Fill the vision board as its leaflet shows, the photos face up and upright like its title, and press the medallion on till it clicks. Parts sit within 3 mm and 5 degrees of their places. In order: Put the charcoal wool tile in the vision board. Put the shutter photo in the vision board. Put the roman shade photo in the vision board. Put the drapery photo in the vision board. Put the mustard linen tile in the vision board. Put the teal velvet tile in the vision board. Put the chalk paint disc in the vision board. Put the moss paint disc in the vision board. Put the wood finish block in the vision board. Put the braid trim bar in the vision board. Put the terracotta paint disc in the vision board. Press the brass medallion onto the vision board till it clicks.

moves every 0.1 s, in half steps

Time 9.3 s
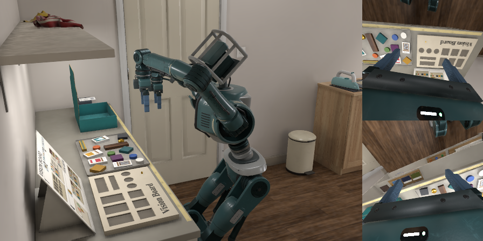C519 R464642735501600500521500402110e502617790 L459609621500600500520500402110e513567570

R518500527
R510500513
hold
hold
R500500500
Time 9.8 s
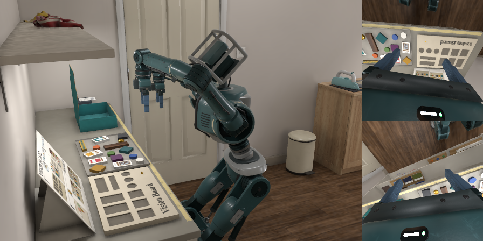C519 R466642737501600500521500402110e506620791 L459609621500600500520500402110e513567570

B501499499
B503495496
B506489491
B509483487
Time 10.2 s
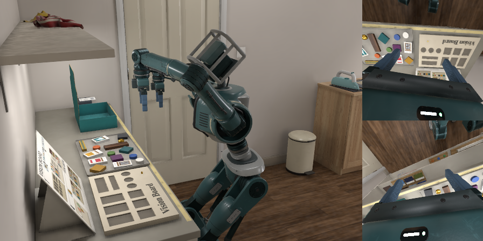C519 R465642741501600500519500402110e506619794 L456609625500600500518500402110e510567572

B511478483
B513474480
B515471477
B517468475
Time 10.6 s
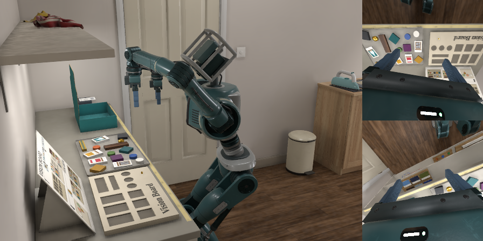C519 R462642757501600500513500401110e506619806 L445609641500600500512500401110e497567585

B518466473
B519464472
B519463471
B519463472
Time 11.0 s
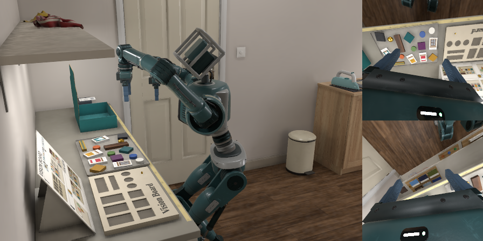C519 R459642779501600500504500400110e507619823 L432609665500600500503500400110e479567604

B518465473
B517467474
B516470476
B514473479
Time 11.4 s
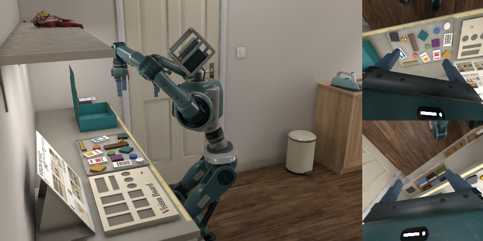C519 R458642798501600500497500400110e510620839 L423609687500600500496500400110e464567622

B512477482
B509482485
B507487489
B504493494
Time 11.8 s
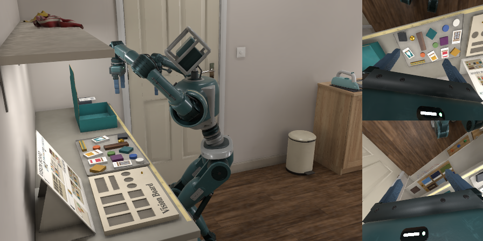C519 R458642808501600500493500400110e512620848 L419609698500600499492499400110e457567634

hold
hold
hold
hold
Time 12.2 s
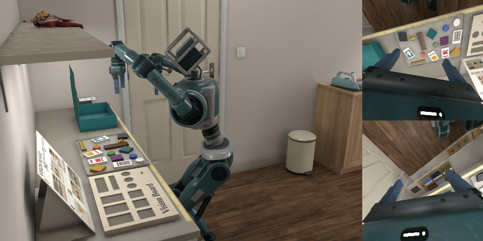C519 R458642808501600500493500400110e512619849 L419609698500600500492500400110e456567634

hold
L498502501
L495510504498500501500
L489522509496498500500e481514510
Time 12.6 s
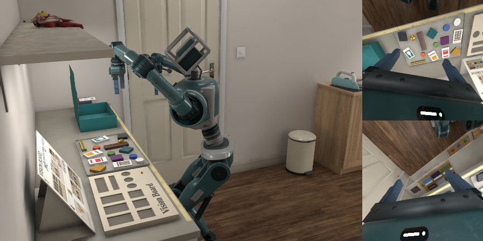C519 R458642808501600500493500400110e512619849 L418611699499600499492499400110e456568635

L483536516494496501500e467526514
L479550522494496501500e457534521
L477560527492496501500e450542526
L476570534492494501500e445554530
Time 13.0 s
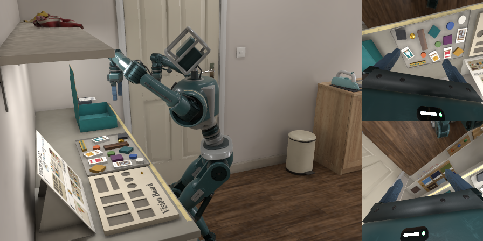C519 R458642808501600500493500400110e512619849 L413622704499600493495493400110e447575639

L476580541494494502500e443564535
L478586546496494502500e446574536
L484588550499492503500e447584538
L490588554501490502500e452592536
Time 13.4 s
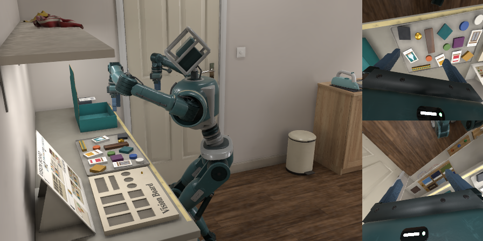C519 R458642808501600500493500400110e512620849 L409641714498600491501491400110e435591648

L495586554505490502500e459594537
L500582552507490501500e470588532
L504576550507488501500e478586531
L507566547506488499500e486580528
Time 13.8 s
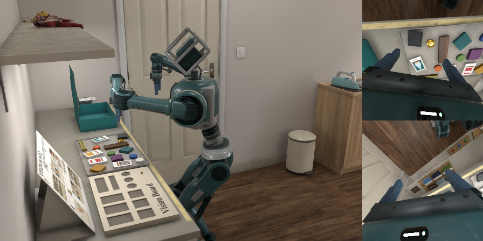C519 R458642808501600500493500400110e512620849 L409658726499600495510495401110e428610655

L508556540508488499500e492572521
L509544531508490499500e496558515
L508534525506492499500e497546512
L506522515504494500500e499530509
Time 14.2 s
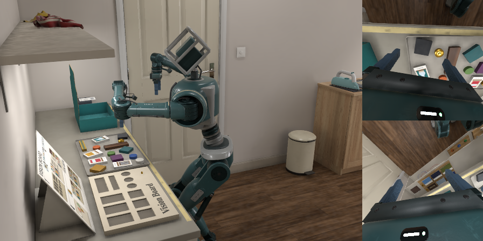C519 R458642808501600500493500400110e512619849 L411667732500600500517500402110e427623660

L503510507
L501502502
L500500500500500500500
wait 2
L500508500500500500460
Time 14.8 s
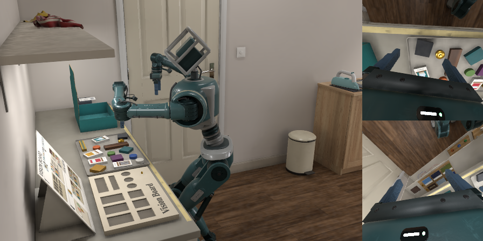C519 R458642808501600500493500400110e512620849 L411667733500600500518500402110e427625660

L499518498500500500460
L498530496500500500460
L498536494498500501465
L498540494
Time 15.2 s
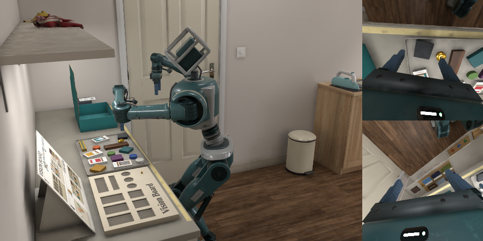C519 R458642808501600500493500400110e512620849 L411673732500600500518500402083e427628659

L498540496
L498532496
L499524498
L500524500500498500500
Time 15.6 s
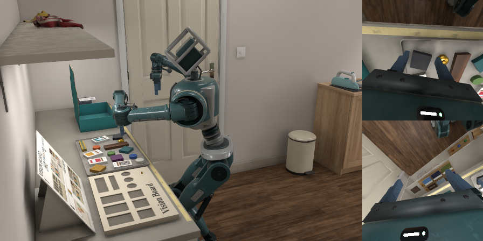C519 R458642808501600500493500400110e512620849 L411680731500600500518500402066e427632658

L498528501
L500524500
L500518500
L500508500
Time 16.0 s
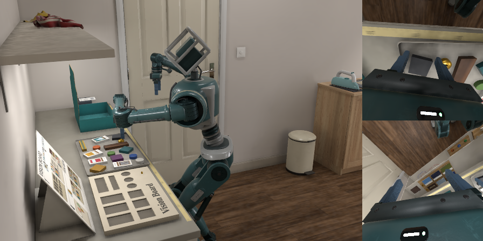C519 R458642808501600500493500400110e512620849 L410685731500600499519499402066e427634658

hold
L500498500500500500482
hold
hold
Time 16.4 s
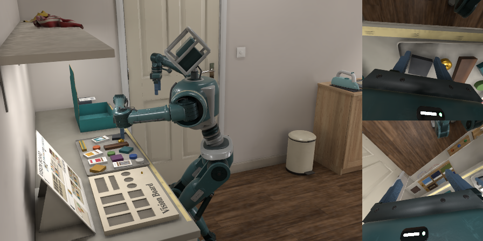C519 R458642808501600500493500400110e512620849 L410686731500600499519499402056e427634658

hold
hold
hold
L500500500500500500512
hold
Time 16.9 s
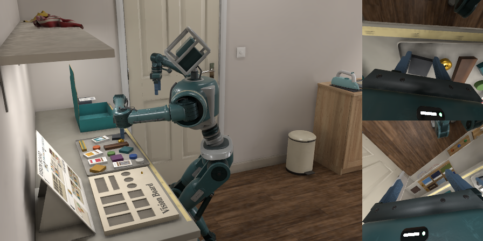C519 R458642808501600500493500400110e512620849 L410686731500600499519499402059e427634658

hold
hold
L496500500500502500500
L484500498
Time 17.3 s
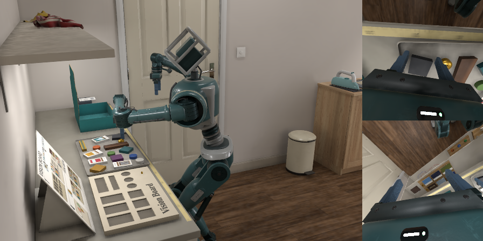C519 R458642808501600500493500400110e512620849 L410686731500600499518499402067e427634658

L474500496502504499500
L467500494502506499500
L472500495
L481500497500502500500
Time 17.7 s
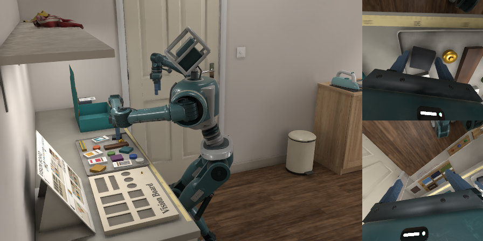C519 R458642808501600500493500400110e512620849 L404686730500600500516500401067e427634659

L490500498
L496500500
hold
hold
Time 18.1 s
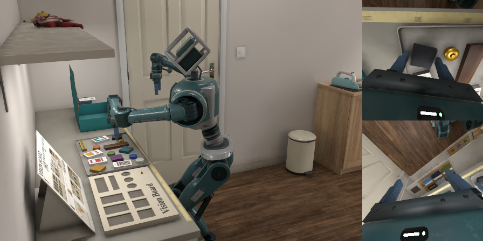C519 R458642808501600500493500400110e512620849 L403686730500600500515500401067e427633659

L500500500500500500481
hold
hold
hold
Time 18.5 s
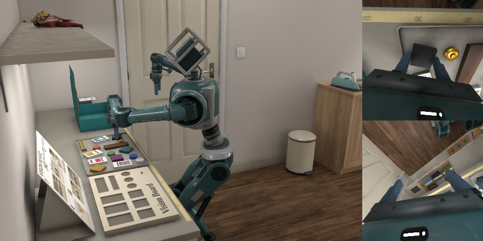C519 R458642808501600500493500400110e512620849 L403686730500600500515500401055e427633659

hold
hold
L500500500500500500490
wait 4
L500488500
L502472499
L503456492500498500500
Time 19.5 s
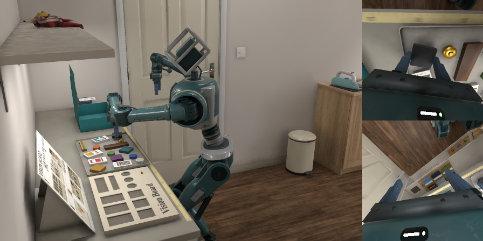C519 R458642808501600500493500400110e512620849 L403682730500600500515500401055e427632659

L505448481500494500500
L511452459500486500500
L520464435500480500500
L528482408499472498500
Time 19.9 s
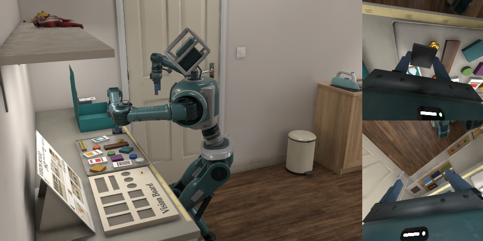C519 R458642808501600500493500400110e512620849 L406672719499600501527501404055e427628650

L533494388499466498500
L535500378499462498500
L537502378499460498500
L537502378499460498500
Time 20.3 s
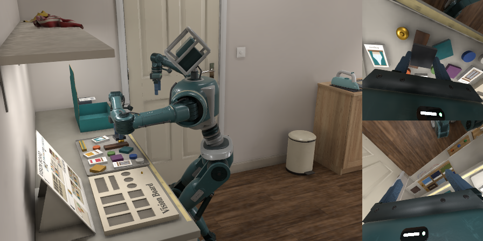C519 R458642808501600500493500400110e512620849 L413672693499600501553501415055e434629625

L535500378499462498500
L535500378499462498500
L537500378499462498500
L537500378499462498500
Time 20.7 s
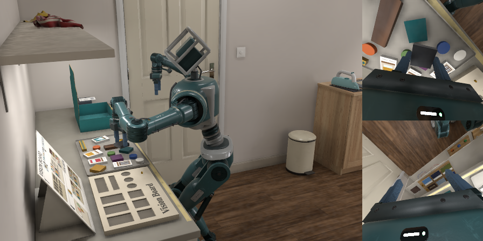C519 R458642808501600500493500400110e512620849 L421672666500600501575501434055e450629601

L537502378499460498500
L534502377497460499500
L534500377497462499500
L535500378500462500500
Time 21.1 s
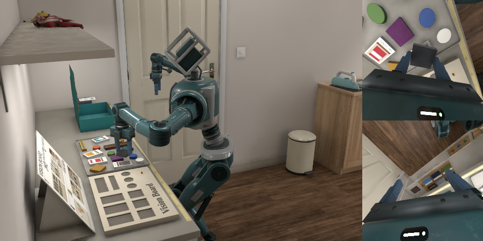C519 R458642808501600500493500400110e512620849 L428672640500600500591500458055e475627585

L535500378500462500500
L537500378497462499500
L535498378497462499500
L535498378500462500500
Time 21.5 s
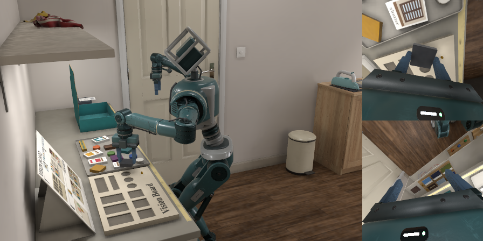C519 R458642808501600500493500400110e512620849 L436672613500600500599500486055e500622579

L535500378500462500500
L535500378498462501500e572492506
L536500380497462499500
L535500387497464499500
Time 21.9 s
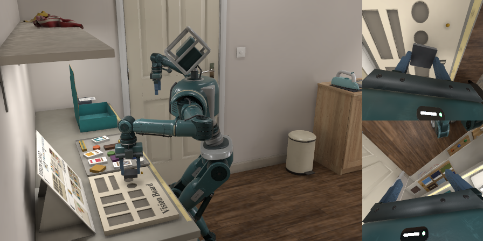C519 R458642808501600500493500400110e512619849 L444672587500600500599500515055e517620581

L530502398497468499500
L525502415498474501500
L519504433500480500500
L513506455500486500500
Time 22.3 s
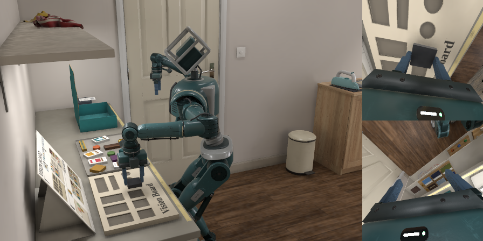C519 R458642808501600500493500400110e512619849 L448673570500600501594500533055e523618582

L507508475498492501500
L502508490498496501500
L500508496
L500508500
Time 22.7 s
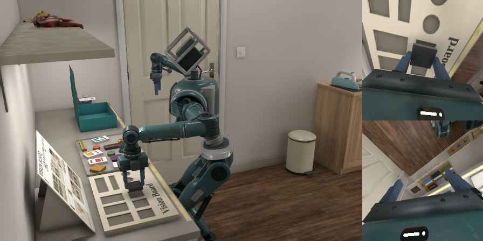C519 R458642808501600500493500400110e512619849 L449675567500600500593500536055e523618582

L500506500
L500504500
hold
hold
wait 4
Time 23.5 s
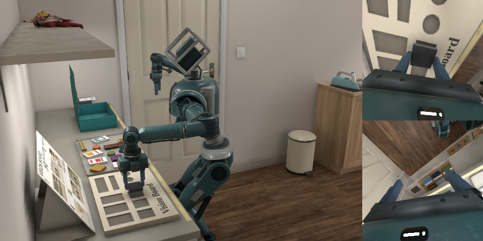C519 R458642808501600500493500400110e512619849 L449676568500600500593500536055e523618582

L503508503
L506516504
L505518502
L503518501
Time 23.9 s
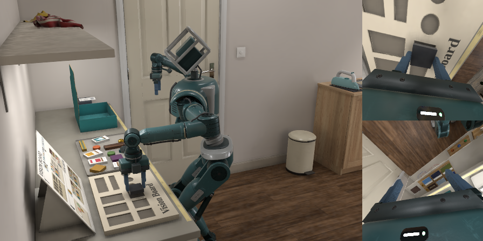C519 R458642808501600500493500400110e512619849 L450678568500600500593500536055e524617582

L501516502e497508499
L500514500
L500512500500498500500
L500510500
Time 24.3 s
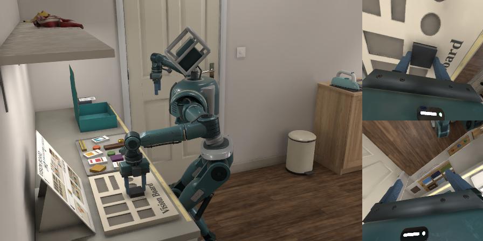C519 R458642808501600500493500400110e512620849 L450681568500600500593500536055e524618582

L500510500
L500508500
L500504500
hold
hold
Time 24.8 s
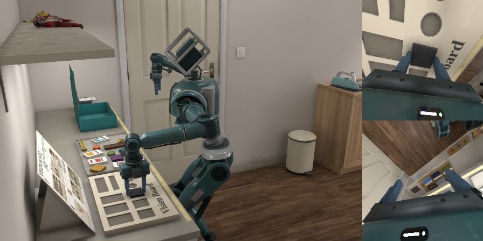C519 R458642808501600500493500400110e512620849 L450683568500600500593500536055e523618582

L500502500500500500510
L500502500500500500506
hold
hold
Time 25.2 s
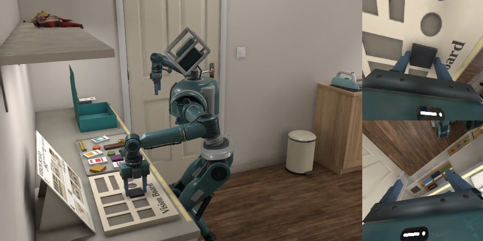C519 R458642808501600500493500400110e512620849 L450683568500600500593500536061e523618582

L500494500
L500488500
L497478503
L496470510
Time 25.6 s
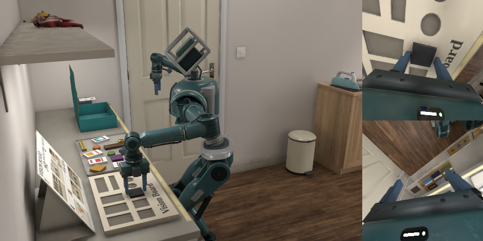C519 R458642808501600500493500400110e512620849 L450680568500600500593500536061e524618582

L489468531500502500535
L480474556
L469484585502502499500
L459494607502504499500
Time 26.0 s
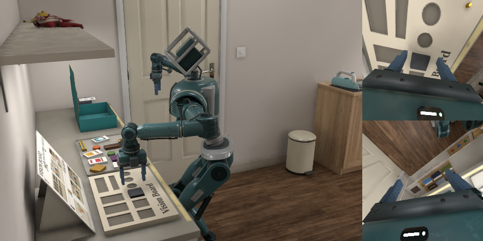C519 R458642808501600500493500400110e512620849 L446675580500600500594500535079e521618581

L455500619e445516489
L456502625500502500500
L454500626500504500500
L456502625
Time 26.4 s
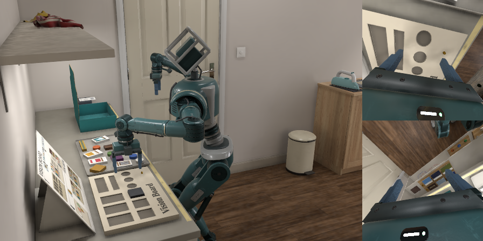C519 R458642808501600500493500400110e512620849 L436675607500600499594500533096e506621579

L458504620502504499500
L461506612
L465506597
L472506577500502500500
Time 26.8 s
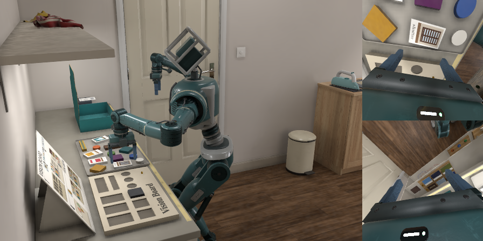C519 R458642808501600500493500400110e512620849 L428676631501600500595500531096e484626582

L480504554
L487502536e467500510
L493502520
hold
